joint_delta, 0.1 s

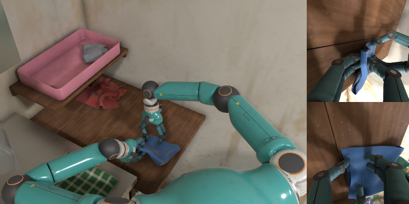R joints 107 22 -92 55 -67 83 9, 519 11 842, -25 2 -97, -72 -67 18, 39, tips 0 -28 145, 12 28 146, -12 28 147. L joints 64 66 -61 125 -125 45 30, 461 78 851, 38 -56 -74, 51 -55 67, 2, tips 0 23 144, 12 5 145, -12 4 145. Torso joints 443. Base. Camera -289 255 1848, 70 -21 -68, -27 -96 2

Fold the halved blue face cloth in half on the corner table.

R498500500491499502491503t500497501i500500500m500500500 L500500500500500500500498t500490497i500506497m500507496 B500500500
